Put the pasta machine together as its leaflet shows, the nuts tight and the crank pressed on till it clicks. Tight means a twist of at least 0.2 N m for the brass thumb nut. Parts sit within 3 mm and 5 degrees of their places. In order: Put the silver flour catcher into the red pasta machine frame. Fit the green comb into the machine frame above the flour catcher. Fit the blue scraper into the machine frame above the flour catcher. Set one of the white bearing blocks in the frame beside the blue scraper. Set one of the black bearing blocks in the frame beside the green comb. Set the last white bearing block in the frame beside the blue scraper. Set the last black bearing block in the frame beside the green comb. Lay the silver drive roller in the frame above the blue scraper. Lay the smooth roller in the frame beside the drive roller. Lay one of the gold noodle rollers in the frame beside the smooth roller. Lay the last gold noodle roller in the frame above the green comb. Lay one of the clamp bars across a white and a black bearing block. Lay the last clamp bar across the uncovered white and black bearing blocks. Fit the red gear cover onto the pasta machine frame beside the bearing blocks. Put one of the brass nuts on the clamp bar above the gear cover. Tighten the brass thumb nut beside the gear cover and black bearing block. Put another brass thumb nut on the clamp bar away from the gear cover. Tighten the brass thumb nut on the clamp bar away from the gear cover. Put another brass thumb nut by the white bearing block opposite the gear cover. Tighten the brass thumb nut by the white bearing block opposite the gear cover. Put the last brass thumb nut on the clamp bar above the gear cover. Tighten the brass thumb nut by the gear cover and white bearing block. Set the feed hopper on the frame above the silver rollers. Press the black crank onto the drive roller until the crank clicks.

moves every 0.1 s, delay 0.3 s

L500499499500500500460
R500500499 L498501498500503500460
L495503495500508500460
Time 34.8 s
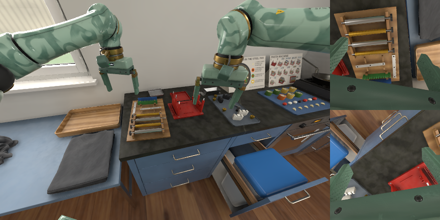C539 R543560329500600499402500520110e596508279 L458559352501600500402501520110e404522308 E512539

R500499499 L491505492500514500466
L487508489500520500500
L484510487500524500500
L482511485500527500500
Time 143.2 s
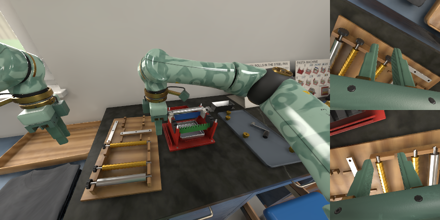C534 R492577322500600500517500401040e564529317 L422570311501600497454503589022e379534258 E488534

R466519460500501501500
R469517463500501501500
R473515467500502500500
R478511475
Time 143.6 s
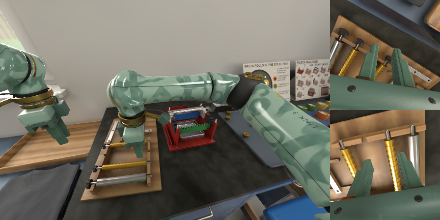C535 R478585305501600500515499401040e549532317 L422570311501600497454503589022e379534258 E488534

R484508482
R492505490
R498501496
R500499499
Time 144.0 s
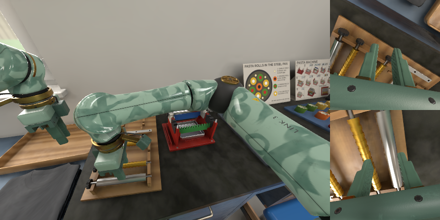C534 R468590294501600500513499401040e537533314 L422570311501600497454503589022e379534258 E488534

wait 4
R501500500
hold
hold
R500501500
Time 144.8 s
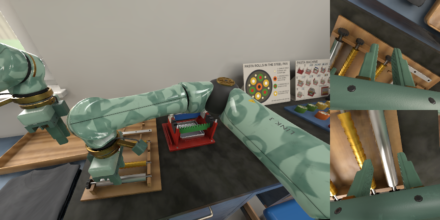C534 R468591294501600500513499401040e536533314 L422570311502600497454503589022e379534258 E488534

R500506500
R501511499
R501515498500501501500
R501517499
R501515500
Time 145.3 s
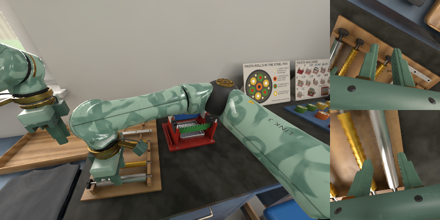C534 R468593294501600499513499401040e536535314 L422570311502600497454503589022e379534258 E488534

R501511499
R500506499
hold
hold
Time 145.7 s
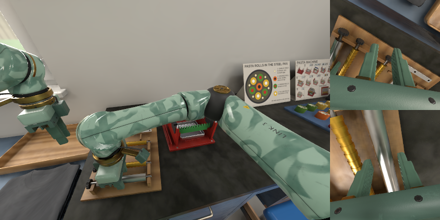C535 R468600293500600499512499401040e537539315 L422570311502600497454503589022e379534258 E488534

R500499500500500500461
hold
hold
hold
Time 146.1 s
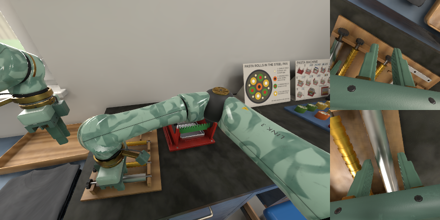C534 R468600293500600499512499401024e537540315 L422570311502600497454503589022e379534258 E488534

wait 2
R500490500
R501479501e502489500
R506468505502500501500
R512463511504499501500
R521463521507499502500
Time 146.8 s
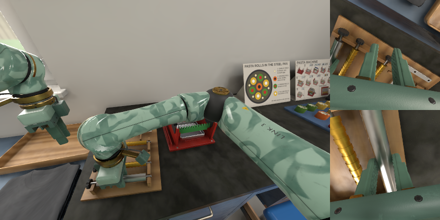C535 R468598293500600499512499401025e537538315 L422570311502600497454503589022e379534258 E488534

R529468530510499502500
R534471534512498502500
R535471535513498502500
R534472535512499502500
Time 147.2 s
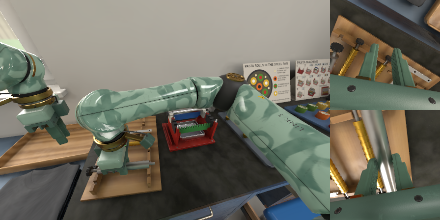C534 R474584300498600507513507401025e547528316 L422570311502600497454503589022e379534258 E488534

R535472536513499502500e541496499
R536477537513498502500e542502498
R538483538514498502500
R539487539514499502500
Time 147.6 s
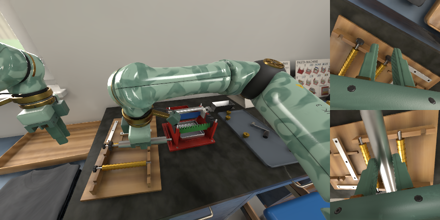C534 R490571317493596526515527405025e565523316 L422570311502600497454503589022e379533258 E488534

R539491539514499502500
R539492540514499502500
R539492540514499502500
R539492539515499502500
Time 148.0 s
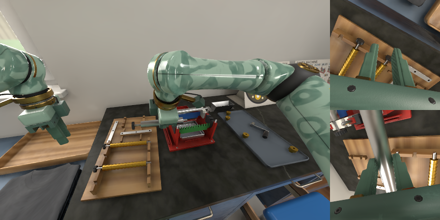C534 R504567332490590542516543411025e583528314 L422570311502600497454503589022e378534258 E488534

R538493539515499502500
R536497536513499502500
R531504531511499502500
R519516518508499501500
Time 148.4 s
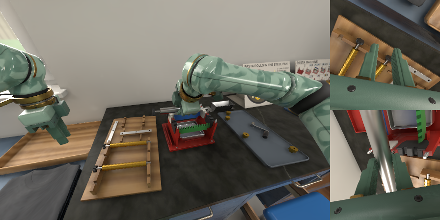C535 R520565349486579559516561422025e600537309 L422570311502600497454503589022e378534258 E488534

R508526507
R501525501
R500518499
R500508498
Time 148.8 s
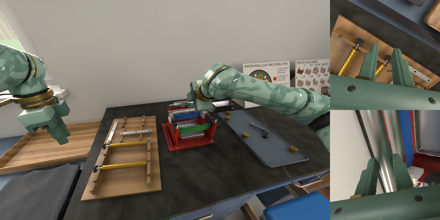C535 R530569360484571569516571431025e608546303 L421570311501600497454503589022e378534258 E488534

hold
hold
hold
hold
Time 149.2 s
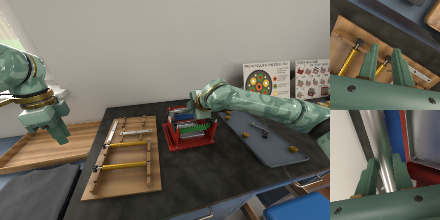C535 R531576360484570569516571431025e608549303 L422570311501600497454503589022e378534258 E488534

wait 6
R500499498501500501500
R501501498502501501500
R502503498
R501504499
R500505499
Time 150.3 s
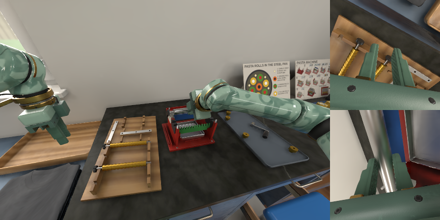C535 R531576359484570569515571432025e609549303 L422570311501600497454503589022e378534258 E488534

R500505499
R500504499
R500504498
R500504499
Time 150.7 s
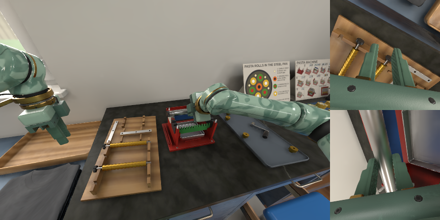C535 R531579359484569570515572432025e609551302 L422570311501600497454503589022e378534258 E488534

R501504499
R501504499
hold
hold
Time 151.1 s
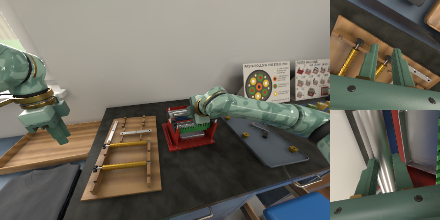C535 R531581359484569570515572432025e609552302 L422570311501600497454503589022e378534258 E488534

R500498499500500500500
hold
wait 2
R500499499500500500514
R500499499500500500508
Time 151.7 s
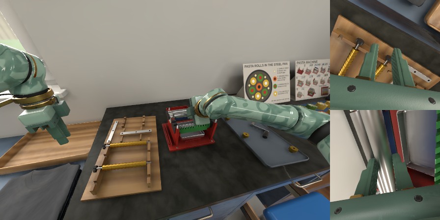C535 R531582359484569570515572432025e609552302 L422570311501600497454503589022e378534258 E488534

hold
R500500500
R500500499
R501494493
R503486487
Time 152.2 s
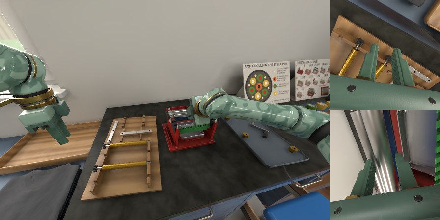C534 R531582359484569570515572432033e609552302 L422570311501600497454503589022e378534258 E488534

R501473487
R496462488498500500505
R481468482493500499500
R465482472487501498496
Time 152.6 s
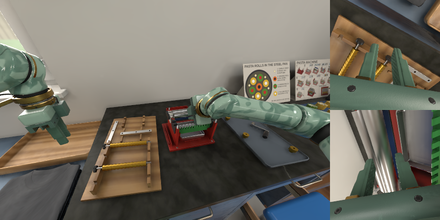C534 R532578356484569570515572432033e610549302 L422570311502600497454503589022e378534258 E488534

R455495467484502497500
R452500465484502497500
R453506464484501497500
R455512465484501497500
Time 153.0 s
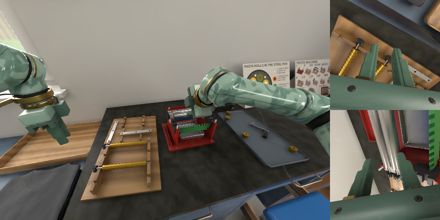C534 R522567347486578561515563424034e598538310 L422570311501600497454503589022e378534258 E488534

R456519466484502497500
R457523467484502497500
R457524467485501498500
R458524467485501498500
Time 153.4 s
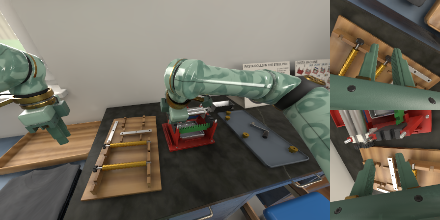C534 R503571333491590542516543411034e576530316 L422570311501600497454503589022e378534258 E488534

R458524467485501498500
R458524468485501498500
R461522470486501498500e456516496
R466519474488501499500e463518495
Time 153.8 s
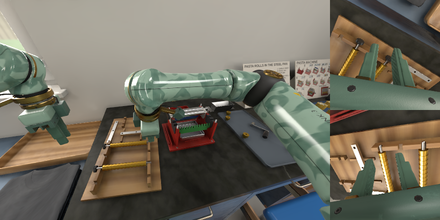C534 R485581319497598522515522404034e556531318 L422570311501600497454503589022e379534258 E488534

R475513480491501500500e473514495
R483509487494501500500
R492505494
R497502498
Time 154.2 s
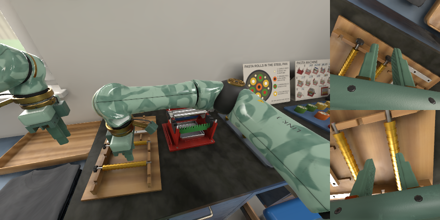C534 R469590307500600503513503401034e540537316 L422570311501600497454503589022e379534258 E488534

R500499499
hold
hold
hold
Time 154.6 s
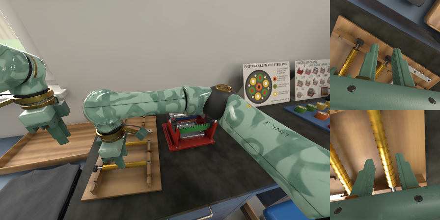C535 R466592305500600499513499401034e537538315 L422570311501600497454503589022e378534258 E488534

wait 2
R501500500
R501500501
hold
R500500500
hold
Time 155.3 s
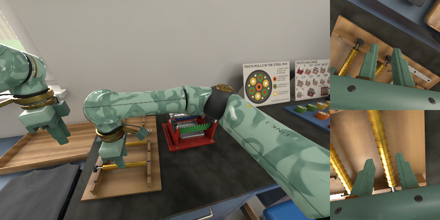C534 R466592305500600499513499401034e538538315 L422570311502600497454503589022e379534258 E488534

R500501499
R500508499
R500517499
R501520499
R501517500
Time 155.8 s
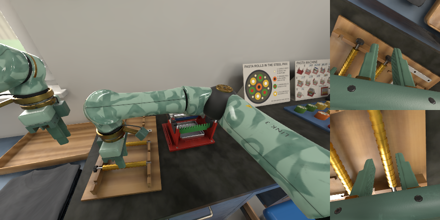C534 R466594305500600499513499401034e538539315 L422570311502600497454503589022e378534258 E488534

R501510500500500501500
hold
R500500499
R500500499500500500466
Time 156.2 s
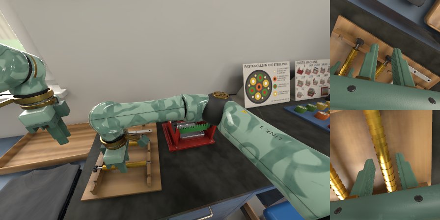C534 R466600305500600499513499401034e538544316 L422570311502600497454503589022e379534258 E488534

hold
hold
hold
hold
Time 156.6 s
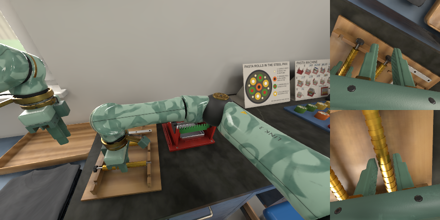C534 R466601305500600499513499401019e538544316 L422570311502600497454503589022e379534258 E488534

hold
R500490499
R501480500
R506468504
R514461508500499500500
R525461515
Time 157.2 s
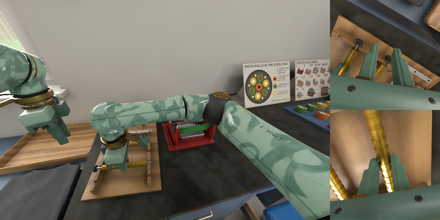C535 R466597305500600499513499401020e538542315 L422570311502600497454503589022e379534258 E488534

R534465521500499500500e534483505
R538467524500498500500
R540469525
R541472525500498499500
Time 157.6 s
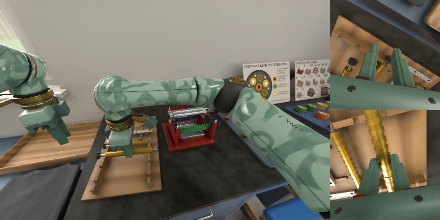C534 R476582311499600499514499401020e548532317 L422570311502600497454503589022e379534258 E488534

R543476525
R544482527500499500500
R546487529500498500500
R547491530
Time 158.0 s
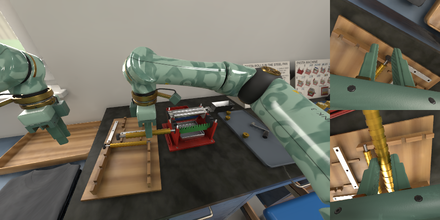C534 R493571322500600499517499401020e564527317 L422570311502600497454503589022e379534258 E488534

R547493529500498499500
R547494528e531509494
R547494529500498500500e530510493
R545497528
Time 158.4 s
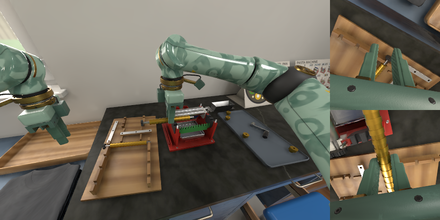C535 R512567334500600499519499402020e580527315 L422570311502600497454503589022e378534258 E488534

R540501525501499499500
R527513517501499499500
R514524508
R505525503
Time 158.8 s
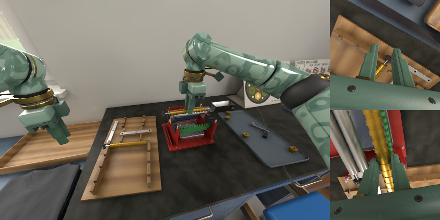C535 R531567347500600499522499402020e590531312 L422570311502600497454503589022e378534258 E488534

R501517500
R500507499
R500501499
hold
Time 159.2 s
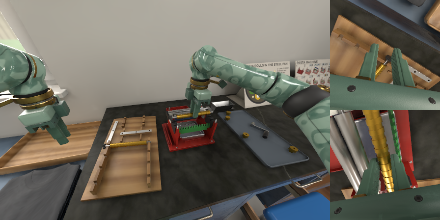C535 R533577348500600499522499403020e593538312 L422570311502600497454503589022e378534258 E488534

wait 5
R500499499
R500501499
R501503499
R501504499500500501500
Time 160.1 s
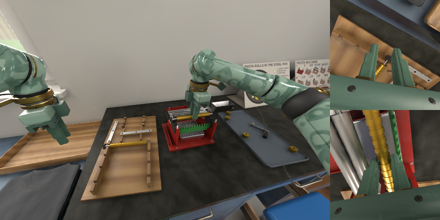C535 R533577348500600499522499403020e593538312 L422570311501600497454503589022e378534258 E488534

R501504499
R501504500
R501504500
R500504499
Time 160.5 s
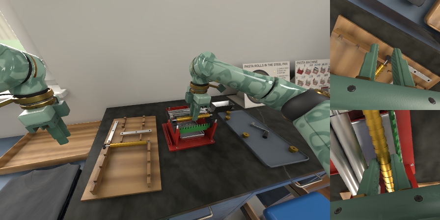C535 R534579348500600499522499403020e594540312 L422570311501600497454503589022e378534258 E488534

R500504499
R500503499
hold
hold
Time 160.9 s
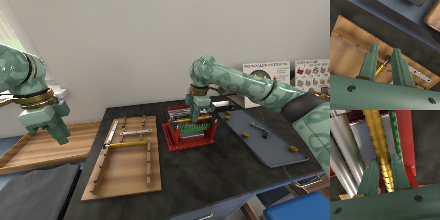C535 R534582348500600499522499403020e594542312 L422570311501600497454503589022e378534258 E488534

R500498499
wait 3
R500500500500500500515
R500500500500500500507
hold
hold
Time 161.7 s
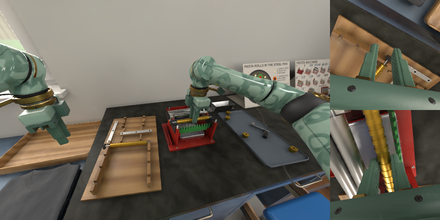C535 R534582348500600499522499403027e594542312 L422570311501600497454503589022e378534258 E488534

R500496499
R500488499
R497479498500500500508
R489472495
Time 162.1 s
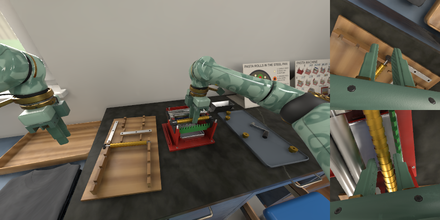C535 R534582348500600499522499403027e594541312 L422570311501600497454503589022e378534258 E488534

R476471492500501500500
R460480489
R449491486500502500500
R445500484500502500500
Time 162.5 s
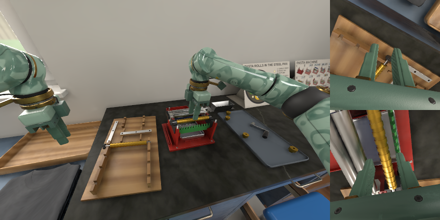C534 R531573347500600499522499402035e590534313 L422570311501600497454503589022e378534258 E488534

R446505484500502500500
R448515485500502500500e457509508
R450522486500502501500e460515506
R450526486500502501500
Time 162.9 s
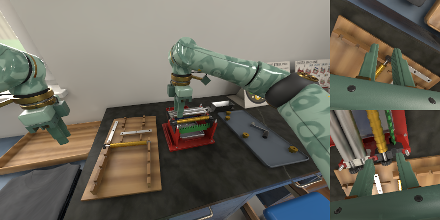C534 R507570341500600499519499402035e573529317 L422570311501600497454503589022e379534258 E488534

R451526486501502501500
R451526486501502501500
R452525487501502501500
R456523488500502501500
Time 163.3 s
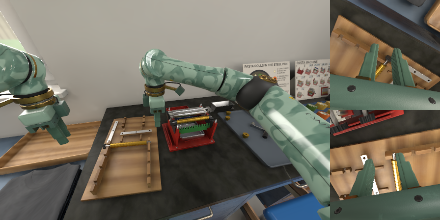C535 R489579336501600498517498401035e555535318 L422570311501600497454503589022e378534258 E488534

R463519490
R474514493501501500500
R483509495
hold
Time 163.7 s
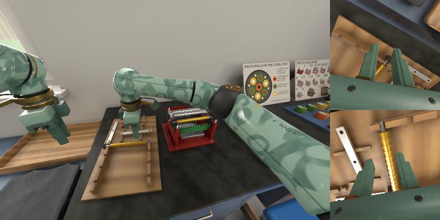C535 R470589330500600498514498401035e538540315 L422570311501600497454503589022e379534258 E488534

R499501499500500501500
hold
hold
hold
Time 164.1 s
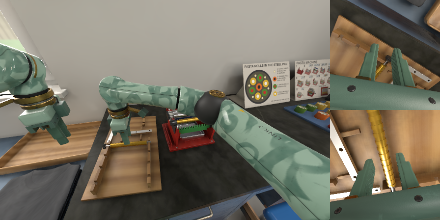C534 R463592329501600499513499401035e534542314 L422570311501600497454503589022e379534258 E488534

R500509500
R500518501500500501500
R499521501
R500517501
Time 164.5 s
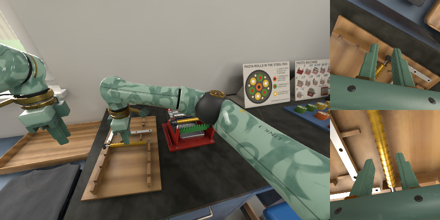C534 R463592329500600499513499401035e534543314 L422570311502600497454503589022e379534258 E488534

R500510500
hold
hold
R500499499500501501466
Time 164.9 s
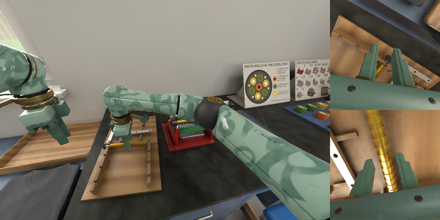C535 R463601329499600499513499401035e534548314 L422570311502600497454503589022e379534258 E488534

hold
R500499500500500500500
R500499500
hold
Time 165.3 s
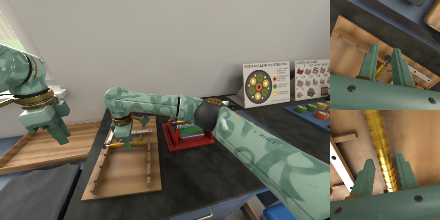C534 R463601329499600499512499401019e535548314 L422570311502600497454503589022e379534258 E488534

hold
R500490500
R502479499
R508467499
R516460498
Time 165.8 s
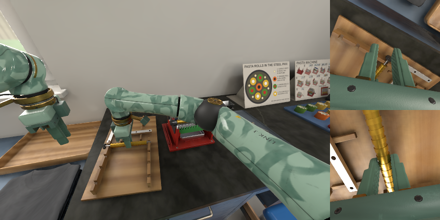C535 R463599329499600498512499401020e534547314 L422570311502600497454503589022e379534258 E488534

R528458497
R538461496
R544464496
R545465496
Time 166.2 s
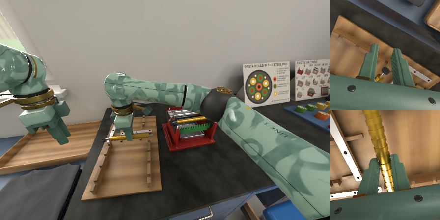C535 R472583329499600499513500401020e541537316 L422570311502600497454503589022e379534258 E488534

R542470495
R537477496e535487498
R529486497e525496499
R520491498e517498499
